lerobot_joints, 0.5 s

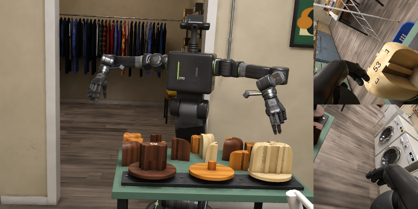R joints 32 87 -28 115 72 -62 30, 424 -419 262, 0 0 -100, 100 1 0, 96, tips 15 -12 123, 21 106 124, 4 106 125, -13 107 122, -28 104 102. L joints 86 68 -89 84 56 -62 28, 543 515 232, -5 32 -95, -99 -14 1, 58, tips 15 -10 124, 24 -84 125, 6 -84 125, -10 -40 66, -22 -39 60. Torso joints 386. Base. Camera 2156 433 623, -94 -28 -20, -30 95 5
{"right_j1.pos": 31.8, "right_j2.pos": 86.7, "right_j3.pos": -27.8, "right_j4.pos": 114.7, "right_j5.pos": 71.6, "right_j6.pos": -61.8, "right_j7.pos": 29.6, "right_grip.pos": 100, "right_thumb_x.pos": 15.0, "right_thumb_y.pos": -12.1, "right_thumb_z.pos": 123.1, "right_index_x.pos": 21.1, "right_index_y.pos": 105.7, "right_index_z.pos": 124.2, "right_middle_x.pos": 4.0, "right_middle_y.pos": 106.4, "right_middle_z.pos": 125.3, "right_ring_x.pos": -12.5, "right_ring_y.pos": 106.8, "right_ring_z.pos": 121.6, "right_little_x.pos": -28.2, "right_little_y.pos": 104.4, "right_little_z.pos": 102.2, "left_j1.pos": 86.5, "left_j2.pos": 67.8, "left_j3.pos": -89.5, "left_j4.pos": 84.4, "left_j5.pos": 55.6, "left_j6.pos": -61.8, "left_j7.pos": 27.9, "left_grip.pos": 61, "left_thumb_x.pos": 14.8, "left_thumb_y.pos": -10.1, "left_thumb_z.pos": 124.1, "left_index_x.pos": 24.1, "left_index_y.pos": -83.6, "left_index_z.pos": 125.3, "left_middle_x.pos": 6.3, "left_middle_y.pos": -83.6, "left_middle_z.pos": 125.2, "left_ring_x.pos": -10.1, "left_ring_y.pos": -40.2, "left_ring_z.pos": 66.0, "left_little_x.pos": -21.7, "left_little_y.pos": -38.6, "left_little_z.pos": 59.6, "t1.pos": 386.0, "forward.pos": 0.0, "left.pos": 0.0, "turn_left.pos": 0.0}

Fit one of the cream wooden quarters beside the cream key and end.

{"right_j1.pos": 31.8, "right_j2.pos": 86.7, "right_j3.pos": -27.8, "right_j4.pos": 114.7, "right_j5.pos": 71.6, "right_j6.pos": -61.8, "right_j7.pos": 29.6, "right_grip.pos": 100, "right_thumb_x.pos": 14.9, "right_thumb_y.pos": -12.0, "right_thumb_z.pos": 123.1, "right_index_x.pos": 21.1, "right_index_y.pos": 105.6, "right_index_z.pos": 124.3, "right_middle_x.pos": 3.9, "right_middle_y.pos": 106.3, "right_middle_z.pos": 125.3, "right_ring_x.pos": -12.6, "right_ring_y.pos": 106.7, "right_ring_z.pos": 121.6, "right_little_x.pos": -28.2, "right_little_y.pos": 104.3, "right_little_z.pos": 102.2, "left_j1.pos": 85.0, "left_j2.pos": 67.6, "left_j3.pos": -89.8, "left_j4.pos": 84.1, "left_j5.pos": 54.6, "left_j6.pos": -60.3, "left_j7.pos": 29.0, "left_grip.pos": 61, "left_thumb_x.pos": 14.8, "left_thumb_y.pos": -9.7, "left_thumb_z.pos": 124.0, "left_index_x.pos": 24.1, "left_index_y.pos": -83.4, "left_index_z.pos": 125.3, "left_middle_x.pos": 6.2, "left_middle_y.pos": -83.9, "left_middle_z.pos": 124.9, "left_ring_x.pos": -10.1, "left_ring_y.pos": -40.3, "left_ring_z.pos": 65.8, "left_little_x.pos": -21.5, "left_little_y.pos": -38.6, "left_little_z.pos": 59.6, "t1.pos": 386.0, "forward.pos": -0.1, "left.pos": 0.1, "turn_left.pos": 0.0}
